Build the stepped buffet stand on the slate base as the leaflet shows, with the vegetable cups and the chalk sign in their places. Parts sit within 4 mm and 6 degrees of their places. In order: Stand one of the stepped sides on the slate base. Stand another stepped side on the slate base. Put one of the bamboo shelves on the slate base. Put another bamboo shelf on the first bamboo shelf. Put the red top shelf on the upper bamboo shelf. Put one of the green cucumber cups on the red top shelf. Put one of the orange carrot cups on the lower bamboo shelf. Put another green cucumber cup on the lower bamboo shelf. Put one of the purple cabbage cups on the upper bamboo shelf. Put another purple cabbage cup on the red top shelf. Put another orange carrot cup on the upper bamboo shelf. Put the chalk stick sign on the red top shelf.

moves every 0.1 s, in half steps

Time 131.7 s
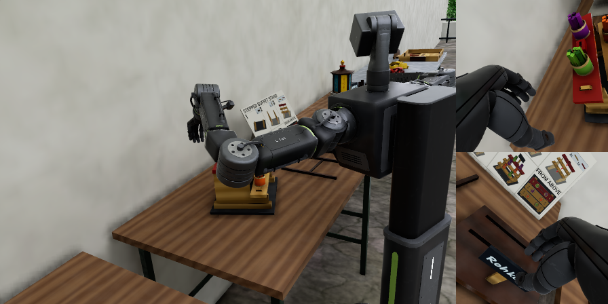C522 R650644694500600500417500556026t513520604i518558605m503559605r490559602l477561592e702591616 L471607545500600500544500410054t513494605i518427606m504428605r490427602l477425592e498592457

hold
hold
R501524497t500502500i500497500m500497500r500497500l500497500
R501548497t500504500i500495500m500495500r500495500l500495500
R501556497t500504500i500495500m500495500r500494500l500495500
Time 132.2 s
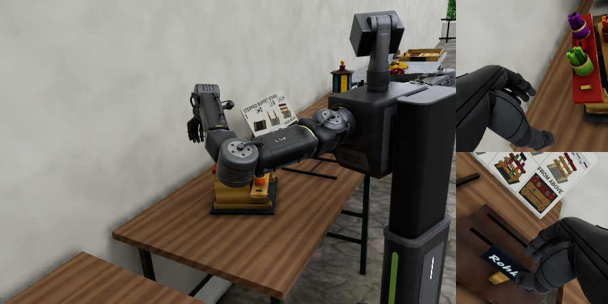C522 R650648694500600500417500556022t513522604i518556605m503556605r490557602l476558592e702592617 L471607545500600500544500410054t513494605i518427606m504428605r490427602l477425592e498592457

R500548500t500504500i500494500m500495500r500494500l500494500
R502530499t500504500i500494500m500495500r500494500l501494500
Rt500504500i500494500m500495500r500494500l501494500
R501502497t500504500i500494500m500494500r500494500l500494500
